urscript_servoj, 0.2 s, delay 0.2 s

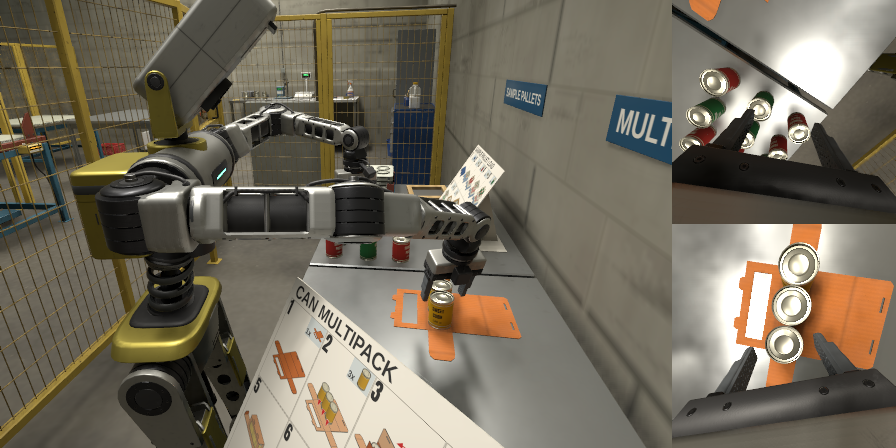R joints 90 2 -117 42 -50 64 111, 568 6 89, -6 33 -94, 99 15 0, 79. L joints 111 70 -115 111 95 -83 -43, 400 330 172, 0 0 -100, -99 -14 0, 79. Torso joints 474. Base. Camera 301 -742 563, 4 93 -37, 100 -5 -2
servoj([1.5647, 0.0369, -2.0356, 0.7415, -0.8806, 1.1164, 1.9382]) # right
rq_move(71) # right
servoj([1.9389, 1.2164, -1.9990, 1.9344, 1.6560, -1.4496, -0.7431]) # left
rq_move(71) # left
set_torso([0.474])
set_base([0.000, 0.000, 0.0000])

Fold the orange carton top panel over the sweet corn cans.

servoj([1.6631, 0.1318, -2.0210, 0.9725, -0.9125, 1.1269, 1.8644]) # right
